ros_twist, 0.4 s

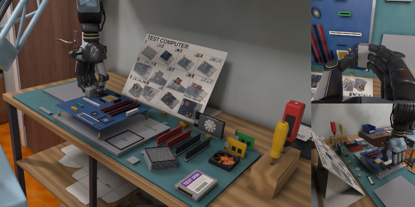R 564 413 101, 2 -8 -100, -22 97 -9, 22, tips 0 -24 176, 30 21 177, 0 21 177, -30 22 177. Base. Camera 79 -598 514, 57 72 -39, 80 -59 8

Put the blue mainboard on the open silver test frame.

twist: {linear: {x: 0.001, y: 0.002, z: -0.037}, angular: {x: -0.01, y: 0.01, z: 0.00}}
gripper: {position: 0.007}
thumb: {thumb_x: 0.000, thumb_y: 0.000, thumb_z: 0.000}
index: {index_x: 0.000, index_y: 0.000, index_z: 0.000}
middle: {middle_x: 0.000, middle_y: 0.000, middle_z: 0.000}
ring: {ring_x: 0.000, ring_y: 0.000, ring_z: 0.000}
cmd_vel: {linear: {x: 0.000, y: 0.000}, angular: {z: 0.000}}
